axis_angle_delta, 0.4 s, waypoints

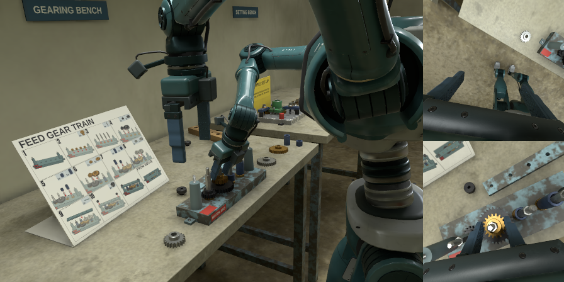R 406 -113 88, 42 -22 -88, -46 -89 0, 40. L 324 261 307, 0 0 -100, 0 -100 0, 110. Base. Camera 97 792 492, 32 -90 -30, -94 -32 -6

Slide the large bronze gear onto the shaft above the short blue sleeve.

right position: -0.1 -0.7 6.8; rotation: 0.16 0.77 -0.61 0.4
left position: 0.0 0.0 0.0
base: 0.0 0.0 0.0
